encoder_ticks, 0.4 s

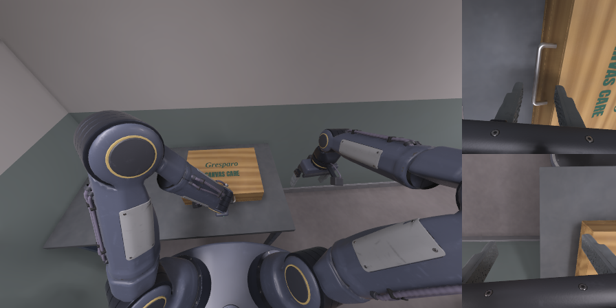R joints -9 4 -22 115 -21 58 -7, 354 -321 251, 1 0 -100, -9 100 0, 109. L joints -45 40 -3 131 -81 28 29, 343 20 128, 38 1 -93, 93 4 38, 40. Torso joints 569. Base. Head -3 49. Camera 50 -6 780, 66 -3 -75, -5 -100 0
1941,2097,1803,3355,1805,2709,1972,109,1541,2499,2012,3542,1131,2366,2378,40,569,0,0,2048,2016,2602

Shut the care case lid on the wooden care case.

1941,2097,1803,3355,1804,2709,1973,109,1710,2341,2136,3505,1505,2483,1996,64,569,0,0,2048,2017,2603
